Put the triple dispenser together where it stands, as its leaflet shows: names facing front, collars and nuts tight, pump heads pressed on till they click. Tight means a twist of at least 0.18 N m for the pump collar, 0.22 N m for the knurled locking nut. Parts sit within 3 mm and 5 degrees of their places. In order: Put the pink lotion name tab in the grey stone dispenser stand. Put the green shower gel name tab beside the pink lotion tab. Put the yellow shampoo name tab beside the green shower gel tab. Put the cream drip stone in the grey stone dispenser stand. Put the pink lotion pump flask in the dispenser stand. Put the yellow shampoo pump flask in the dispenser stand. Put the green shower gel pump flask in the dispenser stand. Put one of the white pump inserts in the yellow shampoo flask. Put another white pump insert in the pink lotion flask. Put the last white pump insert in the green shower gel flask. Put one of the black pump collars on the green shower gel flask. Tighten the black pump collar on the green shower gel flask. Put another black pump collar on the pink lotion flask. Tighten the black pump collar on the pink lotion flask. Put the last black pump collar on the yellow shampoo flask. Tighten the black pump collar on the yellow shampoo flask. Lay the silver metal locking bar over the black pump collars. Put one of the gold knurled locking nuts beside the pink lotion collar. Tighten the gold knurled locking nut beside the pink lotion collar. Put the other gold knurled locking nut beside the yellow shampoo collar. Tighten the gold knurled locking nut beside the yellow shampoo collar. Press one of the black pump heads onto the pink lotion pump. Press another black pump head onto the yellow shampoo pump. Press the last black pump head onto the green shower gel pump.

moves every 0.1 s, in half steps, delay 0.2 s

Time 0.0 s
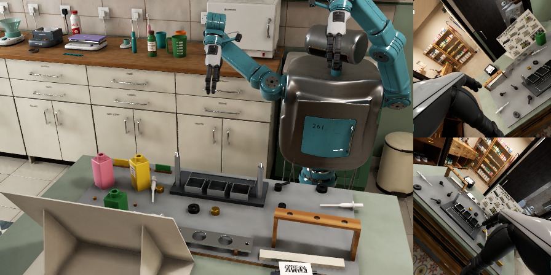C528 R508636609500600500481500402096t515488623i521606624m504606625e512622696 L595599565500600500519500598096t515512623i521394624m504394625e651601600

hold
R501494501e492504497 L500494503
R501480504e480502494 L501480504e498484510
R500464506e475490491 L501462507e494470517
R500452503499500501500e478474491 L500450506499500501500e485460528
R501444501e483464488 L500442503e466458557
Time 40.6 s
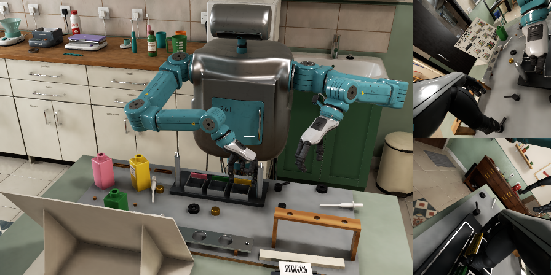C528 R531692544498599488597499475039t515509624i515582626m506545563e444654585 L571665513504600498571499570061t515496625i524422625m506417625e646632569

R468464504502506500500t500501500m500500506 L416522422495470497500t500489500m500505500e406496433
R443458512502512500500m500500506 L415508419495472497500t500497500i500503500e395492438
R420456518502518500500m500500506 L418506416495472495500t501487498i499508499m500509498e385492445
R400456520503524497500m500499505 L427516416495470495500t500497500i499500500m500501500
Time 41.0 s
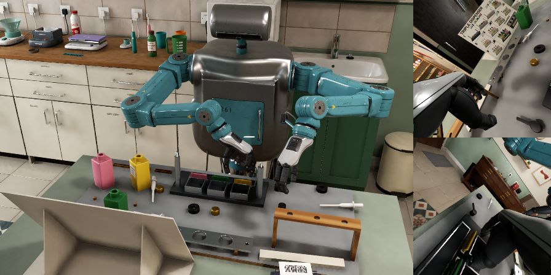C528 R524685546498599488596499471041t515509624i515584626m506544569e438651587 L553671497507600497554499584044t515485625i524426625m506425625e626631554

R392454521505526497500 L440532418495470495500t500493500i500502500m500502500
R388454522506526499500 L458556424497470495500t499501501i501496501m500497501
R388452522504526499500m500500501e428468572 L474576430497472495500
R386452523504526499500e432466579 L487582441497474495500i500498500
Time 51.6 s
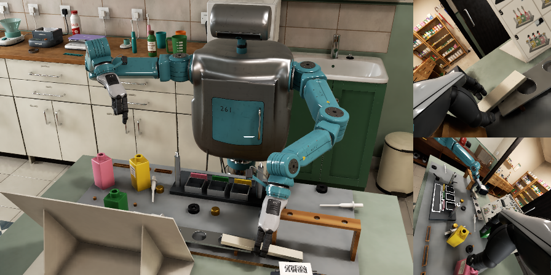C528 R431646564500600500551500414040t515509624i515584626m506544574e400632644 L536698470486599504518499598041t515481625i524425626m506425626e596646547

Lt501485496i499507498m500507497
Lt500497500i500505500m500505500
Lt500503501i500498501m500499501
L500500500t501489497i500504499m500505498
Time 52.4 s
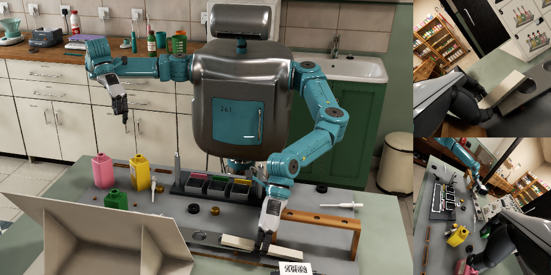C528 R431646564500600500551500414040t515509624i515584626m506544574e400633644 L536699471486599504518499598024t516471623i523432625m506432624e596646547

L472472505500502498500
L454468512499502496500t503469487
L435468519499502494500t503468487
L420470525498502492500
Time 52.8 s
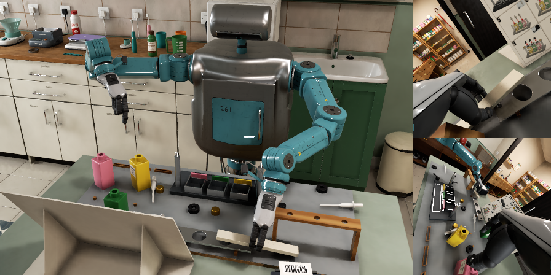C528 R431646564500600500551500414040t515509624i515584626m506544574e400632644 L530693472487599504519499598024t516471623i523432625m506433625e592644547

L411474531496504491500e427476504
L414480545496504491500e442478507
L426482558494502493500
L444490578495502497500
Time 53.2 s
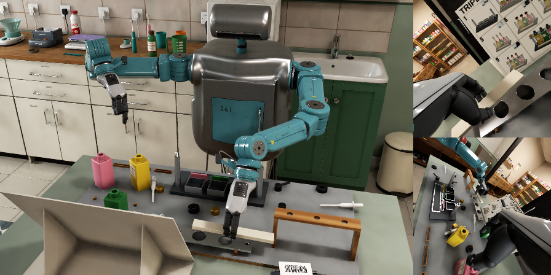C528 R431646564500600500551500414040t515509624i515584626m506544574e400632644 L512688479493600501521500598024t516471624i523432625m506433625e579639547

L461494597493502498500
L474498610494502500500
L485500617494502500500e526494495
L500502620494500500500e526492495
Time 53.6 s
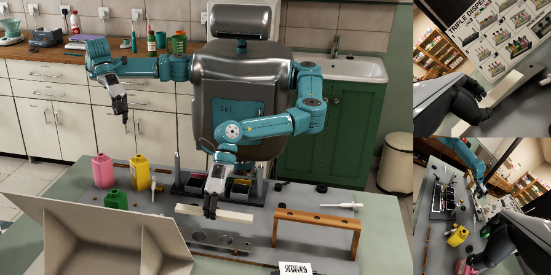C528 R431646564500600500551500414040t515509624i515584626m506544574e400633644 L502686498495600496522505597024t516471624i523432625m506433625e581639547

L512500619494500500500e522496496
L520500619494502500500e520500499
R500500500 L526500617494502500500e512502499
L530500618494500500500e500504500
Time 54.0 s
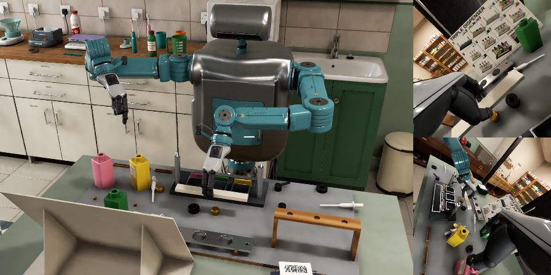C528 R431646564500600500551500414040t515509624i515584626m506544574e400633644 L504686524495599490523511597024t516471624i523432625m506433625e586638546

L530502616495500497500e488506501
L528508610495502497500t502468487m500516493e476510504
L526518603493502498500e464502505
L520530577494500500500e460496506
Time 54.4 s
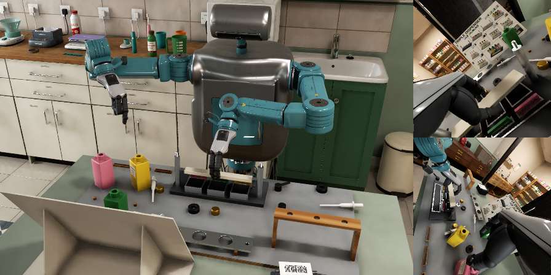C528 R431646564500600500551500414040t515509624i515584626m506544574e400633644 L510687548494599484524517596024t516471624i523432625m506433625e584639547

L513538552496500499500e465506507
L507536529
L503528512500500498500
L500516502
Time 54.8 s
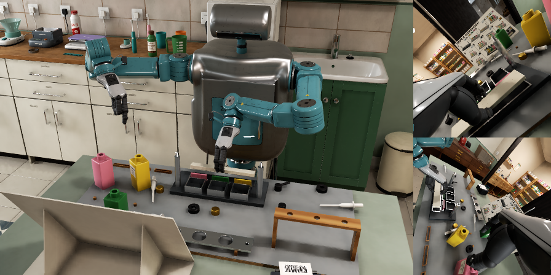C528 R431646564500600500551500414040t515509624i515584626m506544574e400633644 L513694560494598480524521595024t515471623i523432625m506433625e577641548

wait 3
L500500500
hold
hold
L502504500500500498500
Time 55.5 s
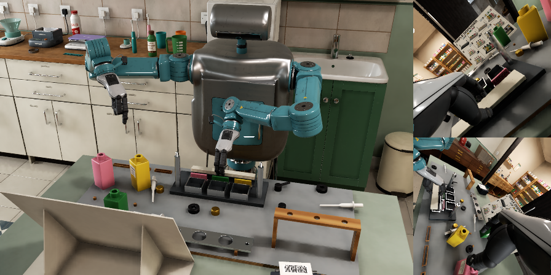C528 R431646564500600500551500414040t515509624i515584626m506544574e400633644 L513696561495598480524521595024t515471623i523432625m506433625e577642548

L502510500497502497500
L502512501
L500508502
L500504500
hold
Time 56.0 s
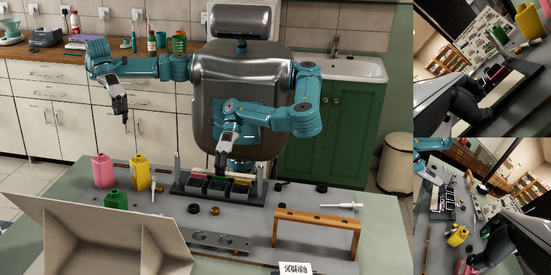C528 R431646564500600500551500414040t515509624i515584626m506544574e400633644 L513698561496598479525521594024t515471623i523432625m506433625e576643548

hold
L500502500t501476492i499512497m500513495
Lt500491498i500504499m500505499
Lt500501500i500499500m500499500
L500504500t500501500
Lt500501500i500498500m500498500
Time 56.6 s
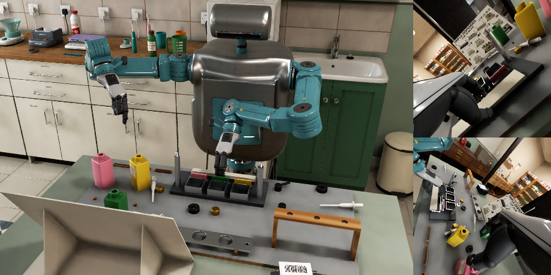C528 R431646564500600500551500414040t515509624i515584626m506544574e400633644 L513698561496598479525522594025t515472624i523432625m507432625e576643548

Lt500502500i500498500m500498500
L500496502500502500500i500498500
L500490502498508500500
L500490502497526503500
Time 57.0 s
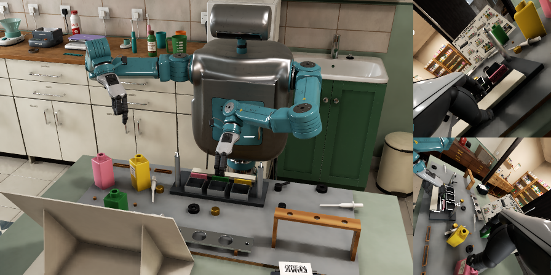C528 R431646564500600500551500414040t515509624i515584626m506544574e400633644 L513699561496598479525521594030t515474624i523429625m507429625e576643548

L499494504495546505500t500502500i500501500e551468489
L500496506494558508500
L500498506492566510500e585468495
L500498506492568510500
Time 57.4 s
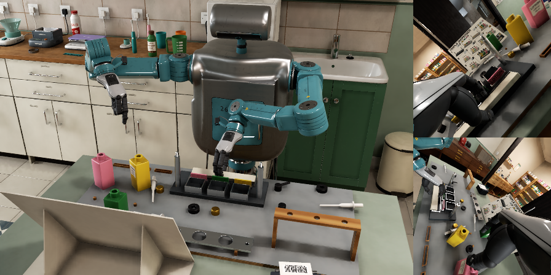C528 R431646564500600500551500414040t515509624i515584626m506544574e400633644 L513697561488597478547525585032t515476624i523429625m506429625e586638546

L500498506492566510500e594474505
L501500506494556508500
L500500502495540505500
L495500495499520504500
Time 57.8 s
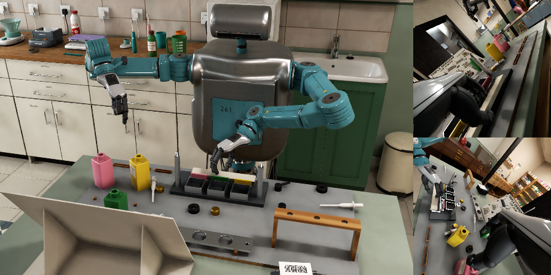C528 R431646564500600500551500414040t515509624i515584626m506544574e400633644 L512696563472594481578534552033t515477624i523429625m506429625e604632547

L491498488
L490498484
L492500484500500500500
L492500485
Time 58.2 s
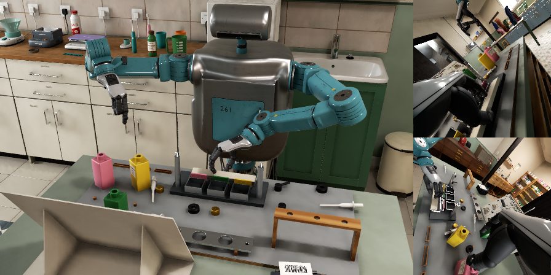C528 R431646564500600500551500414040t515509624i515584626m506544574e400633644 L511696562467593484584536541033t515477624i523429625m506429625e607632548

L495500487
L498500492
L500498498t500500501
L501492506
